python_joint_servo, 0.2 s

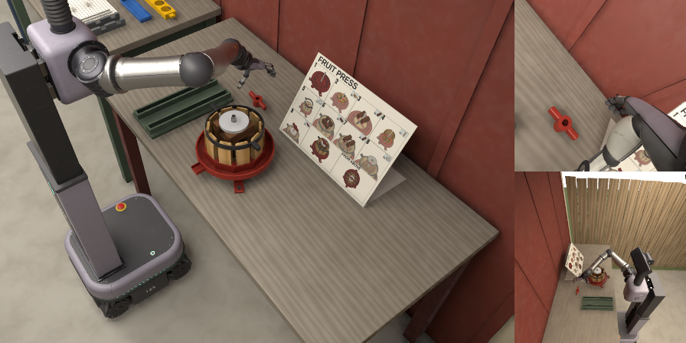R joints 115 51 46 103 -119 -42 69, 564 -196 138, 1 0 -100, 100 -3 1, 81, tips 13 -23 96, 18 102 96, 3 103 97, -11 103 94. Torso joints 825. Base. Camera -226 -1277 1245, 38 52 -77, 80 -59 0
arm.servo_j([2.003, 0.892, 0.801, 1.791, -2.074, -0.736, 1.210])
arm.gripper.move(0.081)
arm.move_thumb(0.013, -0.023, 0.096)
arm.move_index(0.018, 0.102, 0.096)
arm.move_middle(0.003, 0.103, 0.097)
arm.move_ring(-0.011, 0.103, 0.094)
torso.move(0.825)
base.move(0.000, 0.000, 0.000)

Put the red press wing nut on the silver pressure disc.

arm.servo_j([1.838, 0.745, 0.817, 1.624, -2.145, -0.668, 1.337])
arm.move_middle(0.003, 0.102, 0.097)
arm.move_ring(-0.011, 0.102, 0.094)
